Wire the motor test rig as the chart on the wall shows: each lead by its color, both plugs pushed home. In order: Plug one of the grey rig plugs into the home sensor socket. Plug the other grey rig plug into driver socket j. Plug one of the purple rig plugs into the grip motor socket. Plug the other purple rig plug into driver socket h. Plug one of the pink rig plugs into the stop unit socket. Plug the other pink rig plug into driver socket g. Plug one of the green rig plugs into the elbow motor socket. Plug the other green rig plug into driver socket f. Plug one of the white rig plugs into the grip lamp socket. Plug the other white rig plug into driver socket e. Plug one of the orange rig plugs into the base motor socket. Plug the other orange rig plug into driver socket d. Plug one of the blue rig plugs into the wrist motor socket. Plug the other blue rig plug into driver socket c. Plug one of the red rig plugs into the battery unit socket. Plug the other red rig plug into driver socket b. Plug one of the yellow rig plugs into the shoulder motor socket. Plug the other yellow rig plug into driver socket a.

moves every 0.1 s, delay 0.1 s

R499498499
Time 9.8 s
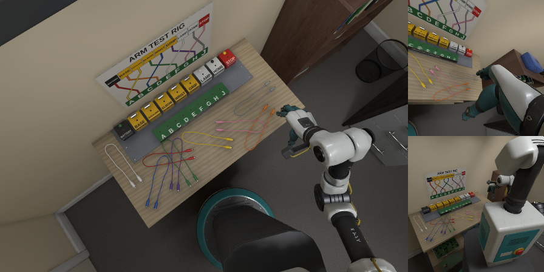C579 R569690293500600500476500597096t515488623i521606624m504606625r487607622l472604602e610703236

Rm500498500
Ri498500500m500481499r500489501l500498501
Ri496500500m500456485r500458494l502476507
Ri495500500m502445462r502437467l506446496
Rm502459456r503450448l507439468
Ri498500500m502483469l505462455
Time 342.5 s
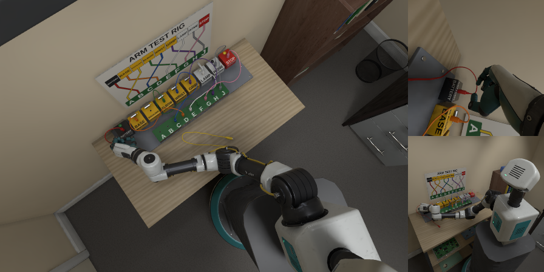C579 R412745294473558577404493472012t518528607i518566608m506544574r490540565l478539559e526732273

R517490483480492485500
R517492484479491485500
R517494486479491485500
R517496487479492484500
R516498487478492484500
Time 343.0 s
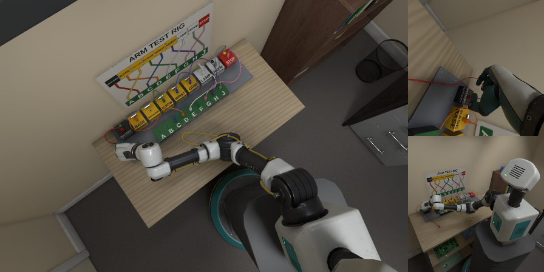C579 R421743285482586548410504458012t518528607i518565608m506544574r490540566l478539560e525723287

R516500488478492484500
R518502488477491484500
R519504488476491483500
R520506488475491482500
R520509487475491482500
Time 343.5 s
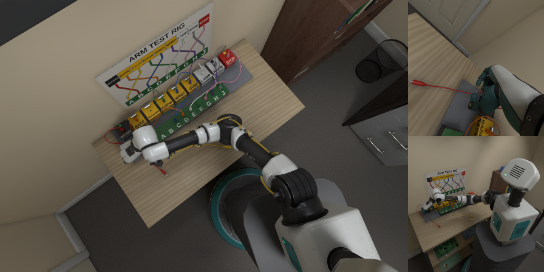C579 R431746276504599510420510441012t518528607i518565608m506544574r490540566l478539560e524711300

R521513485474491482500
R523519484474491482500
R525524483475491483500
R523525484481493487500
R519524485488495491500
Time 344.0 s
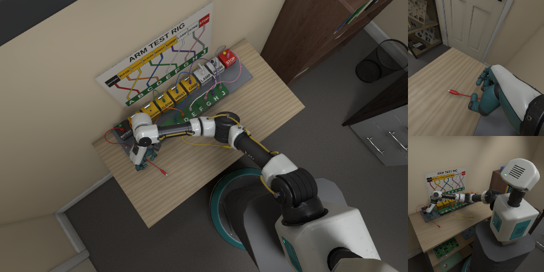C579 R443755267535589472433502425012t518528607i518565608m506544574r490540566l478539560e520712297

R512516490494498495500
R507508495
R504502498500500500500
hold
hold
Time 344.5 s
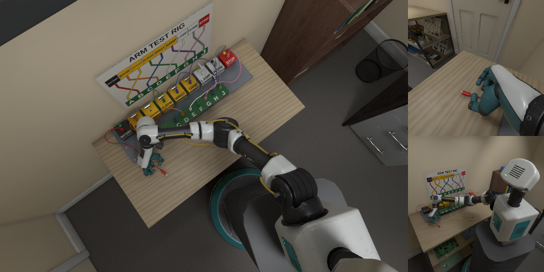C579 R448762263541585466436500423012t518528607i518565608m506544574r490540566l478539560e521714294

hold
hold
R501498500
R501499500
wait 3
R509511494
R516522489500499501500
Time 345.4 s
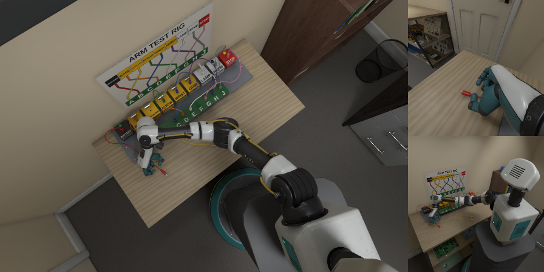C579 R447762263541585466436500423012t518528607i518565608m506544574r490540566l478539560e522715294

R516527489
R508521494
R503519497
R501515499
R501509499
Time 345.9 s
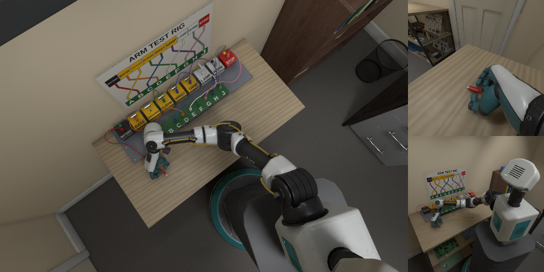C579 R452775260541585466437500423012t518528607i518565608m506544574r490540566l478539560e524720291

Rt499505500i500496501
Ri500496501
hold
Ri500496500
Ri500496500
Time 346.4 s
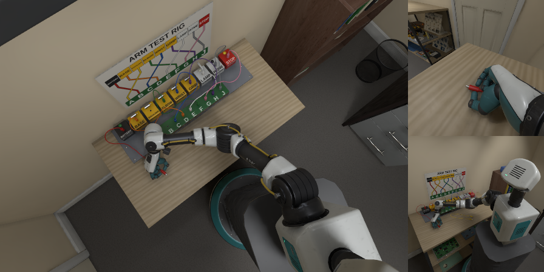C579 R452775260540585466437499423006t519532606i518562607m506544574r490540566l478539560e524720291

Rt498502501i500496501
Rt498497500i500496501
Rt499499500i500501501
Rt499504499i501497499m500500499r500500499l500500499
Rt499509497i501494497m500500497r500500497l501500497
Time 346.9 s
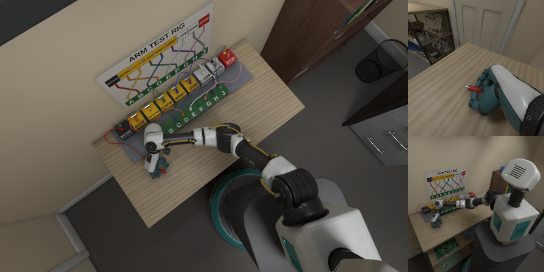C579 R452775260540585466437499423004t519532606i519558607m506544574r490540566l478539559e524720291

R503502500t499511496i501491496
R503497500t499510496m500500497r500500497
R502490500m500500497r500500497l501500498
R502480499t500510496i501491496m500500497l501500498
R501473499t500507497i501494498m500500497r500500497l500500498
